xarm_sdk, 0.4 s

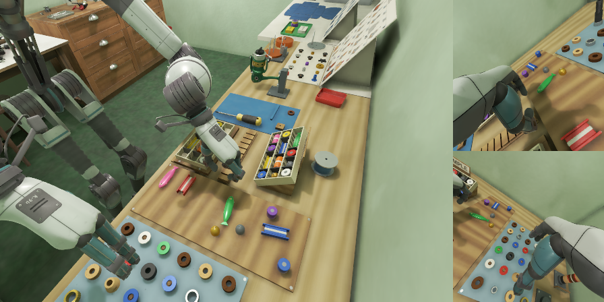R 583 -333 171, 0 0 -100, 100 0 0, 119, tips 21 -14 152, 30 130 154, 6 130 155. L 668 -13 53, 4 -1 -100, -99 14 -4, 22, tips 24 -29 133, 25 -88 135, 9 -54 93. Base. Camera 876 -366 582, -33 60 -73, 89 45 -3
right.set_servo_cartesian([583.4, -332.6, 171.0, -179.9, 0.0, 89.9])
right.set_gripper_position(850)
right.move_thumb(21.3, -13.6, 151.9)
right.move_index(29.9, 129.6, 153.6)
right.move_middle(5.8, 130.3, 154.5)
left.set_servo_cartesian([668.3, -13.3, 52.6, -177.9, -0.1, -98.3])
left.set_gripper_position(157)
left.move_thumb(23.8, -28.6, 133.1)
left.move_index(25.2, -87.9, 135.2)
left.move_middle(8.8, -54.1, 92.6)
base.move(0.0, 0.0, 0.0)

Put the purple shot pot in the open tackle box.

right.set_servo_cartesian([583.4, -332.6, 171.2, -180.0, -0.1, 89.9])
right.move_thumb(21.2, -13.5, 151.9)
right.move_index(30.0, 129.5, 153.6)
right.move_middle(5.7, 130.2, 154.5)
left.set_servo_cartesian([770.4, -51.9, 53.4, -177.5, -0.3, -103.2])
left.set_gripper_position(156)
left.move_thumb(23.9, -28.9, 133.1)
left.move_index(25.1, -88.4, 135.0)
left.move_middle(8.9, -54.0, 92.0)
